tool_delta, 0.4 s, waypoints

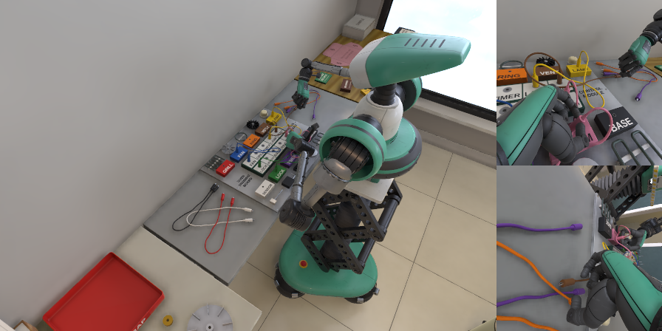R 263 1094 1423, -52 85 -7, 31 11 -94, 19, tips 16 23 107, 17 71 108, 6 43 74, -10 41 66, -21 39 60. L 258 1073 1128, 45 69 56, 76 2 -64, 2, tips 18 -34 106, 19 -57 108, 7 -45 62, -10 -43 56, -22 -42 51. Base. Camera 1942, 0 75 67, 100 0 0

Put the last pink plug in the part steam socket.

R500500500t500500500i500500500m500499499r500500500l500500499 L494500499500500500498t501489494i502511494m500500500r500500500l500500500 B500500500
